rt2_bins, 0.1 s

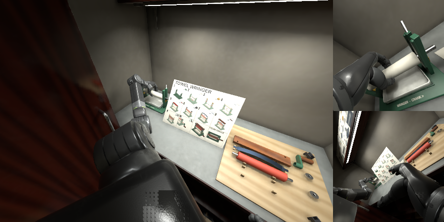R 197 -20 182, -28 96 6, 96 27 3, 96, tips 15 -12 123, 21 106 124, 4 106 125, -13 107 122, -28 104 102. L 283 806 107, 23 12 -97, -83 -49 -26, 33, tips 15 -23 124, 24 -71 126, 7 -71 125, -10 -43 56, -22 -42 51. Base. Head 63 41. Camera 27 80 588, 34 67 -66, 89 -45 0

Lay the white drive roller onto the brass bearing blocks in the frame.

0 128 128 128 128 128 128 0 128 128 128 128 128 128 128 128 128 128 128 128 128 128 128 128 128 126 128 128 128 208 128 128 128 128 128 128 128 128 128 128 128 128 128 128 128 128 128 128 128 128
